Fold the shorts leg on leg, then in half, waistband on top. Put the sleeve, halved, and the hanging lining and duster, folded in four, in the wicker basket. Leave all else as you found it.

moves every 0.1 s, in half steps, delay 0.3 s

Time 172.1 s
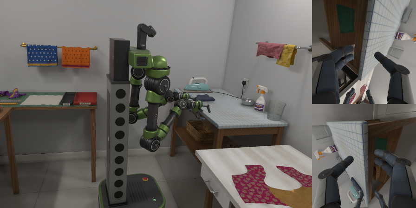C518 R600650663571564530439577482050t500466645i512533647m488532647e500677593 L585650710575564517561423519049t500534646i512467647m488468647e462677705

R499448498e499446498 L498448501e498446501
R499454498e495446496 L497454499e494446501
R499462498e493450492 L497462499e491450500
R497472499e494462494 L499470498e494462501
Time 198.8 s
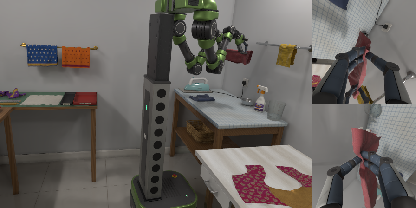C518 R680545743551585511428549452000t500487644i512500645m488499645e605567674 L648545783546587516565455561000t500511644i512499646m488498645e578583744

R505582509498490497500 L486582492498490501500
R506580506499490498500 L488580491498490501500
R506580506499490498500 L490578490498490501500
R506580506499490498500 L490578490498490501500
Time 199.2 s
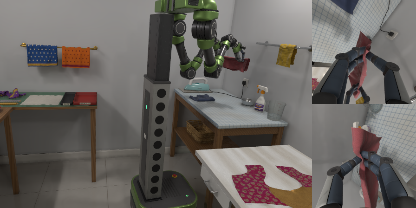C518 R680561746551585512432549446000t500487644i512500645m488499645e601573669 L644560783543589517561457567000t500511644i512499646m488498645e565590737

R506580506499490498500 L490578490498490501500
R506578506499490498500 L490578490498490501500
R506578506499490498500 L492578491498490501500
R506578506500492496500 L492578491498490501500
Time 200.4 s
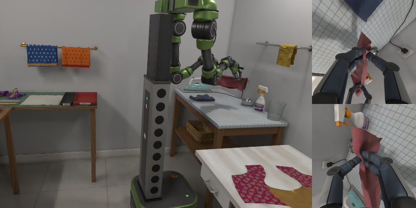C518 R683601751552584519444550434000t500487644i512500645m488499645e597581658 L641601779538590521550461577000t500511644i512499646m488498645e539596723

R505558504500492500500 L495560491500494500500
R504552502500494500500 L495554491500494500500
R504544502500496500500 L496544493500494500500
R503540501500496500500 L496538493
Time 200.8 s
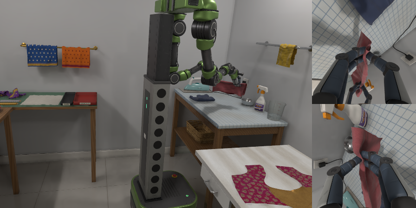C518 R684613752552583521447550431000t500487644i512500645m488499645e597582657 L640613778537590522546462580000t500511644i512499646m488498645e535597721

R502532499 L497530495500496500500
R502524499500496500500 L498524497
R500516500 L498516497
R499510498 L498510497500498500500
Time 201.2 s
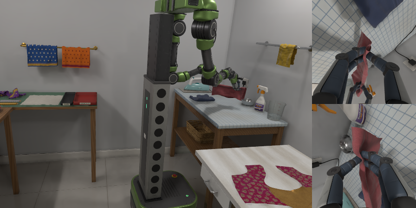C518 R685621753551583522449550430000t500487644i512500645m488499645e598582657 L640621777536591523544462581000t500511644i512499646m488498645e533596720

R499504498 L498504497
hold
hold
hold
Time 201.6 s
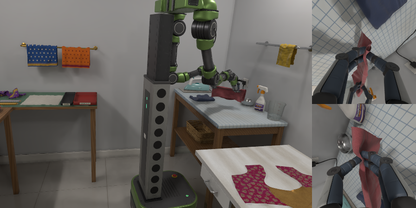C518 R685624753551583523450550429000t500487644i512500645m488499645e598582657 L640624777535591523543462582000t500511644i512499646m488498645e533596720

hold
R498500497 L499500498
R500504496 L498504497
R500510496 L498510497
R499516494 L497516495
R496522493 L496522493
R494528490 L492528491
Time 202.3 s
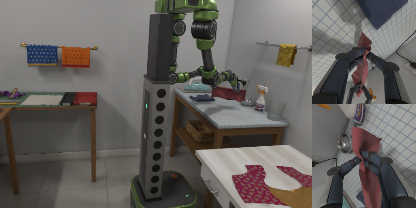C518 R685625753551583523450550429000t500487644i512500645m488499645e598582657 L640624777535591523543462582000t500511644i512499646m488498645e533596720

R492534486 L490534487
R490540483 L490538483
R490540478 L488540479
R489538476 L487538477
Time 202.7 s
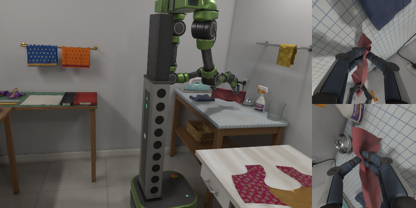C518 R685628753551583523450550429000t500487644i512500645m488499645e598582657 L640628776535591523543462582000t500511644i512499646m488498645e532596720

R487538473 L485538474
R485538469 L482536469
R482536464 L479536464502500499500
R480534461 L478534462503500498500
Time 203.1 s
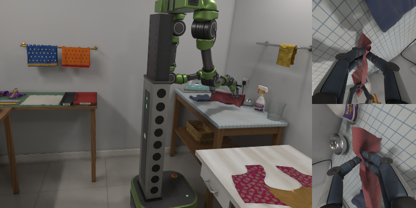C518 R683636749551583523450550429000t500487644i512500645m488499645e596584654 L638635773535591523543462582000t500511644i512499646m488498645e528596719

R478532457 L476534458505500497500
R478530457 L476532458
R479530459 L477530460503500498500
R479530459 L477530460502500496500
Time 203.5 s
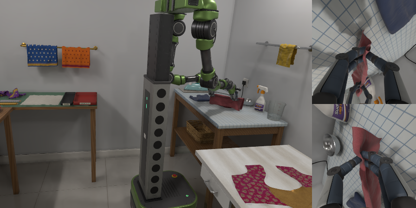C518 R680642744551583523450550429000t500487644i512500645m488499645e593587649 L635642768536590524543461582000t500511644i512499646m488498645e523596718

R480530461 L478528462
R480528461 L477528460503500498500
R480526461 L478528462
R478524462 L478526462503500498500
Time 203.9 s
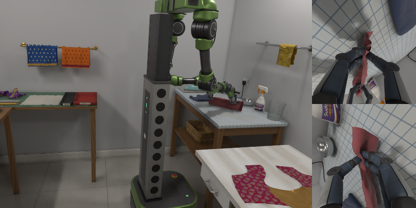C518 R677647737550583523450550429000t500487644i512500645m488499645e589590644 L631647761537589526542459581000t500511644i512499646m488498645e518595719

R478524462 L478524462
R479520464 L479520464
R482520464 L480518465502500499500
R483518466 L480518465
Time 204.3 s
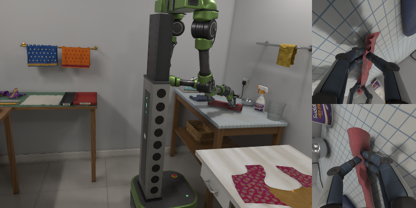C518 R674652731551583523450550429000t500487644i512500645m488499645e586592638 L628652755538588528541457580000t500511644i512499646m488498645e515594720

R484514468 L482516469502500499500
R483512470 L484512472502500499500
R486510476 L487508477
R489506481 L489506481
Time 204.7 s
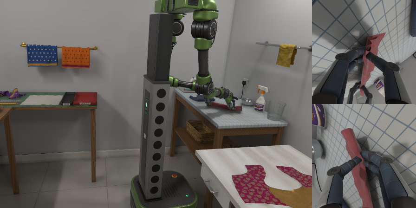C518 R671655725551583523450550429000t500487644i512500645m488499645e582594634 L625655749538588529541456580000t500511644i512499646m488498645e513594723

R494504485 L492504486
R497502490 L494502490
hold
hold
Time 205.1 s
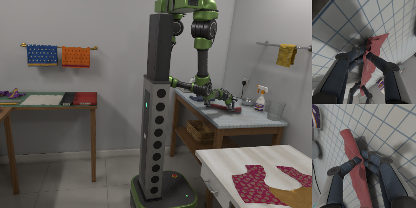C518 R668657722551583523450550429000t500487644i512500645m488499645e580595631 L623657745539587530541455579000t500511644i512499646m488498645e512593724

hold
R498498497 L496498498
R497496495t500503499i500500499m500500499 L495496496t500496499i500502498m500501499
R496496493t500499501i500510501m500511501 L494496494t500503500i500491500m500491501
R495496491i500512501m500513501 L495496491t500502501i500490500m500491501
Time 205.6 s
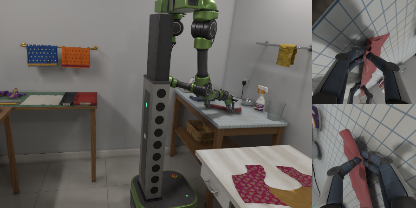C518 R668658721551583523450550429000t500487644i512500645m488499645e580595631 L623657744539587529541455579000t500511644i512499646m488498645e512593724

R494496490t500492501i500518501m500520501 L494496490t500511502i500481501m500483501
R492496491t500497501i500509501m500509501 L494496490t500504501i500491501m500493501
R492496491t500491501i500512501m500512501 L494496490t500510500i500488500m500488500
R492494491t500496500i500505500m500505500 L494496490t500503500i500497500m500496500
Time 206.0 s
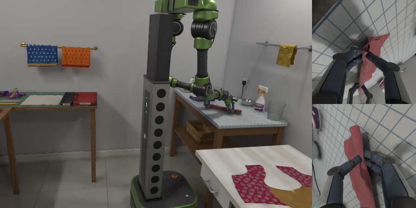C518 R668657720551583523450550429006t500486645i512509646m488509646e579595629 L622657744539587529541455579005t500513645i512492646m488491646e511593725

R493494488t500492500i500509500m500509500 L493494488t500509500i500491500m500491500
R491492484t500497500i500503500m500503500 L491494484t500503500i500496500m500496500
R490492483t500494500i500507500m500506500 L490490483t500507500i500493500m500493500
R489488481i500504500 L489488481t500503500i500497500m500497500
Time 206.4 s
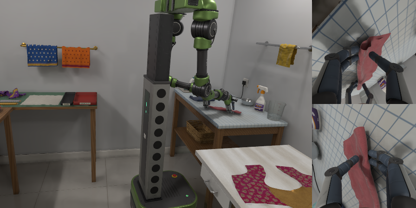C518 R667656718551583523450550429026t500478645i512520647m488521647e578595628 L622656742539587529541455579024t500521645i512480647m488480647e511593726

R489482481t500494500i500506500m500506500 L489482481t500506500i500494500m500494500
R489474481t500497500 L487476482t500503500i500496500m500496500
R491466484t500496500i500505500m500505500 L491466484t500505500i500495500m500495500
R494460490t500496500m500504500 L494460490
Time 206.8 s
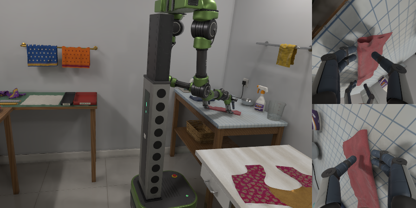C518 R666655716550583523450550429037t500473645i512526647m488526647e576596626 L621655740539587529541455579036t500527646i512474647m488474647e510593727

R494456494i500503500 L496456493t500503500i500497500m500497500
R496456498 L496456498t500502500
R497462499 L497462499
R499472498 L499472498502500499500i500499500
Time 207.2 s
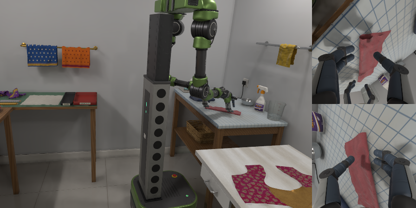C518 R664650713550583523450550429047t500467645i512532647m488532647e574596622 L619649737539587529541455579047t500533646i512469647m488469647e508592729

R499484498 L499484498
hold
hold
hold
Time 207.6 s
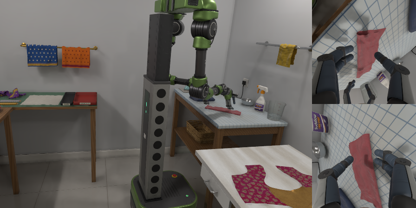C518 R664644713550583523450550429049t500466645i512533647m488533647e573596622 L619644737539587529541455579049t500534646i512468647m488468647e508592729

hold
hold
hold
R500498500 L499500498
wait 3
R499496498502502499500 L500496500500502500500
R501494497501504502500i500501500m500501500 L503492498i500499500m500499500
